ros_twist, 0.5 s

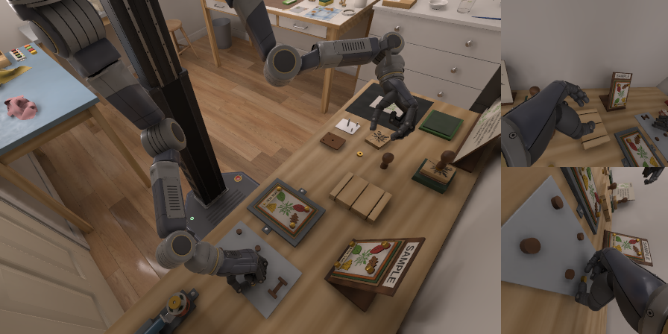R 559 -245 805, 53 -13 -84, 25 97 0, 11, tips 17 29 107, 17 66 108, 6 43 74, -10 40 66, -21 39 59. L 596 241 1000, 1 -80 -60, -100 -1 0, 40, tips 15 -20 124, 24 -74 126, 7 -75 126, -10 -40 66, -22 -39 60. Base. Camera 723 -316 1484, -50 39 -77, 71 70 -11

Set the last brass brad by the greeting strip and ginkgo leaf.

right_twist: {linear: {x: 0.002, y: -0.002, z: -0.003}, angular: {x: 0.00, y: 0.00, z: 0.00}}
right_gripper: {position: 0.004}
right_thumb: {thumb_x: 0.000, thumb_y: 0.011, thumb_z: 0.000}
right_index: {index_x: 0.002, index_y: -0.010, index_z: 0.000}
right_middle: {middle_x: 0.000, middle_y: 0.000, middle_z: 0.000}
right_ring: {ring_x: 0.000, ring_y: 0.000, ring_z: 0.000}
right_little: {little_x: 0.000, little_y: 0.000, little_z: 0.000}
left_twist: {linear: {x: 0.000, y: 0.000, z: 0.000}, angular: {x: 0.00, y: 0.00, z: 0.00}}
left_gripper: {position: 0.040}
left_thumb: {thumb_x: 0.000, thumb_y: 0.000, thumb_z: 0.000}
left_index: {index_x: 0.000, index_y: 0.000, index_z: 0.000}
left_middle: {middle_x: 0.000, middle_y: 0.000, middle_z: 0.000}
left_ring: {ring_x: 0.000, ring_y: 0.000, ring_z: 0.000}
left_little: {little_x: 0.000, little_y: 0.000, little_z: 0.000}
cmd_vel: {linear: {x: 0.000, y: 0.000}, angular: {z: 0.000}}
